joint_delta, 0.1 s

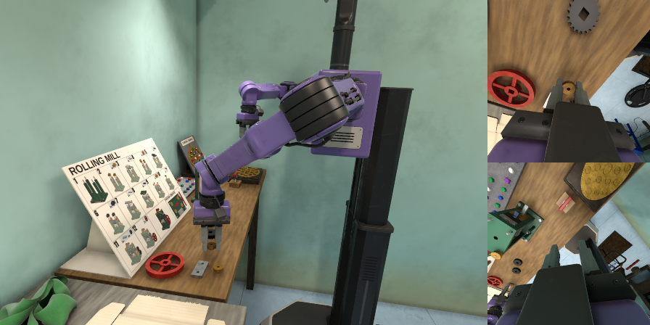R joints 98 68 82 134 58 106 -109, 370 -210 232, 0 0 -100, -63 -78 0, 40. L joints 92 75 54 117 -87 -69 -9, 385 334 36, 0 -1 -100, -96 -28 1, 24. Torso joints 822. Base. Camera 214 1000 452, 13 -96 -25, -99 -15 4

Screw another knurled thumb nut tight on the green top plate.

R500500500499500499499500 L539421517509561450679488 B500500500
